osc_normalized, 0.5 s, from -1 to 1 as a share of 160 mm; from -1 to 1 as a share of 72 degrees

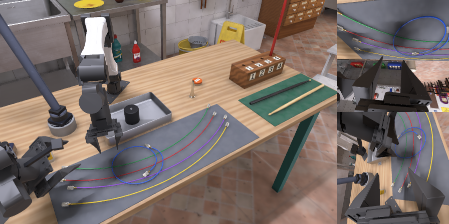R 234 -210 158, 16 78 -60, 77 -48 -42, 75. L 284 -108 97, 29 -36 -89, 80 60 2, 50. Camera 651 -559 695, -27 73 -63, 94 35 0

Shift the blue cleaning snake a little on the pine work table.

[0.000, 0.000, 0.000, 0.000, 0.000, 0.000, -1.00, -0.114, 0.113, 0.373, -0.103, -0.069, 0.041, -0.33]
